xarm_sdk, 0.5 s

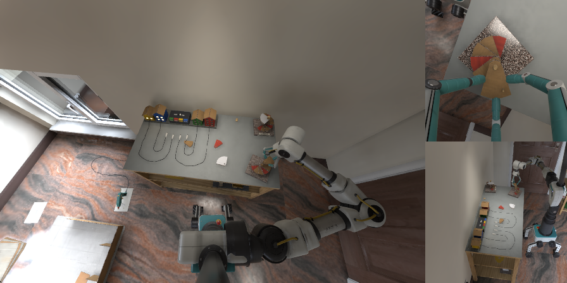R 440 -366 131, -1 0 -100, 98 -22 -1, 40, tips 0 -27 199, 23 13 199, -22 13 198. Base. Camera 143 -11 964, 46 0 -89, -2 -100 -1
arm.set_servo_cartesian([440.4, -365.6, 131.1, -179.7, 0.0, 77.2])
arm.set_gripper_position(193)
arm.move_thumb(0.0, -27.3, 198.5)
arm.move_index(22.8, 12.6, 198.6)
arm.move_middle(-21.8, 12.7, 198.2)
base.move(0.0, 0.0, 0.0)

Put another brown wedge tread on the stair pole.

arm.set_servo_cartesian([440.7, -365.1, 99.2, -179.9, -0.1, 77.7])
arm.set_gripper_position(120)
arm.move_thumb(0.0, -18.3, 196.5)
arm.move_index(10.5, 4.4, 194.7)
arm.move_middle(-11.1, 6.2, 195.2)
